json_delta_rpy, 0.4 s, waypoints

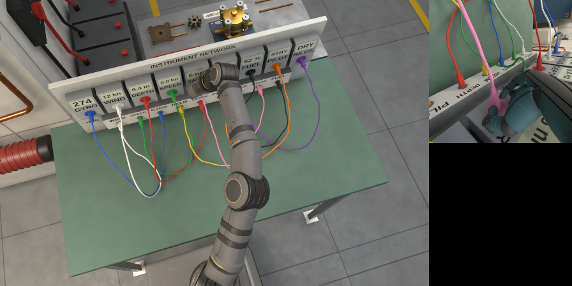R 642 -125 187, 60 -23 -77, -7 94 -34, 11, tips 19 23 90, 15 56 92, 5 37 54. Base. Camera 66 -12 1181, 35 -10 -93, -29 -96 -1

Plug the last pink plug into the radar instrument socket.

{"arm": {"position": {"x": -5.3, "y": 10.3, "z": 26.9}, "grip": 0.18, "thumb": {"thumb_x": -4.5, "thumb_y": -1.8, "thumb_z": 0.0}, "index": {"index_x": -0.5, "index_y": 1.9, "index_z": 0.3}, "middle": {"middle_x": 0.0, "middle_y": 0.2, "middle_z": 6.4}}, "base": {"forward": 0.1, "left": 0.0, "turn_left": 0.0}}
